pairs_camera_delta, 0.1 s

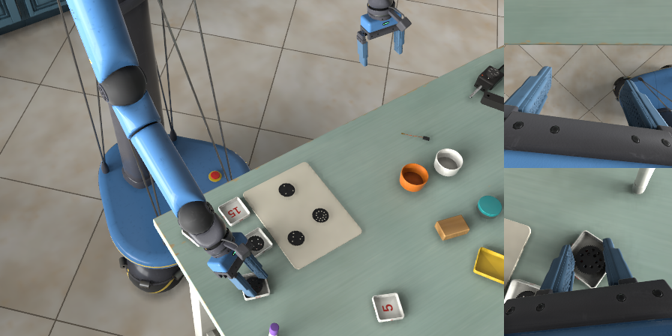R 7 261 1423, 56 71 42, -50 70 -51, 41. L 345 -305 1676, 14 71 69, -93 34 -16, 94. Base. Camera 1342, 3 -57 -82

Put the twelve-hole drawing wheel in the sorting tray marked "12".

R: position x=+0 y=+0 z=+1 grip=+15 | L: position x=+0 y=+0 z=+0 | base forward=+0 left=+0 turn_left=+0.0
